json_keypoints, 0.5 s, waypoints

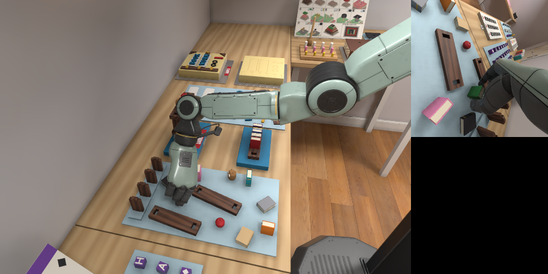R 730 5 42, 36 -5 -93, -18 98 -12, 28, tips 20 24 148, 19 89 150, 8 52 89, -13 49 80. Camera 582 487 690, 9 -75 -66, -100 -9 -3
{"arm": {"points": [687.2, 10.3, 153.7, 734.5, -18.5, 44.6, 726.1, 28.2, 39.1], "thumb": [19.5, 23.8, 148.4], "index": [19.5, 88.8, 150.3], "middle": [7.8, 52.5, 89.0], "ring": [-13.4, 48.7, 79.6]}}

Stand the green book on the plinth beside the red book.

{"arm": {"points": [686.8, 10.5, 153.2, 733.3, -15.1, 43.7, 726.1, 25.2, 39.0], "thumb": [19.5, 27.8, 148.4], "index": [19.5, 82.9, 149.7], "middle": [7.8, 52.7, 89.3]}}
